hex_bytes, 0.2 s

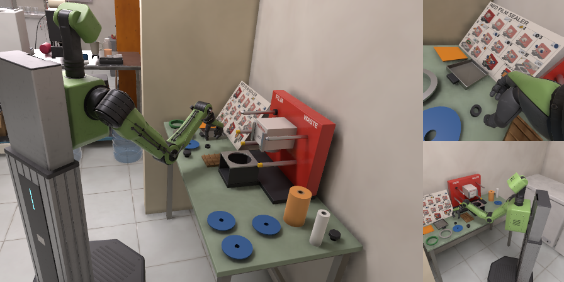R 57 703 1463, -8 99 12, 78 -1 63, 43, tips 15 18 124, 24 75 125, 6 76 125, -10 40 66. Base. Camera 775, 3 44 90, 100 -8 0

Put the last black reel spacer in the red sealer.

8747FB8C68168357D98C3800800800800800800800800800800800800800800800
